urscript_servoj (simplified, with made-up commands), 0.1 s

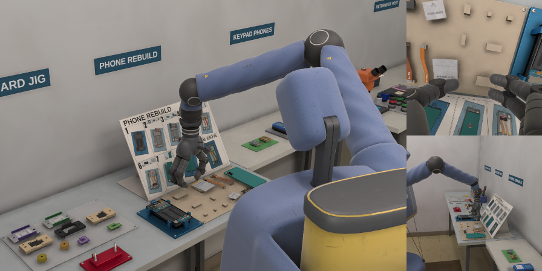R joints 121 13 -126 91 -60 30 49, 824 -7 57, -1 2 -100, -47 88 2, 54, tips 0 -39 163, 15 37 165, -15 37 165. Torso joints 463. Base. Camera -699 555 935, 85 -34 -40, -37 -93 1
servoj([2.1048, 0.2259, -2.1941, 1.5904, -1.0533, 0.5167, 0.8534])
rq_move(165)
set_thumb([0.000, -0.039, 0.163])
set_index([0.015, 0.037, 0.165])
set_middle([-0.015, 0.037, 0.165])
set_torso([0.463])
set_base([0.000, 0.000, 0.0000])

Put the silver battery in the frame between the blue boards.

servoj([2.0938, 0.2620, -2.2171, 1.5637, -1.0707, 0.5065, 0.7756])
rq_move(164)
set_torso([0.464])
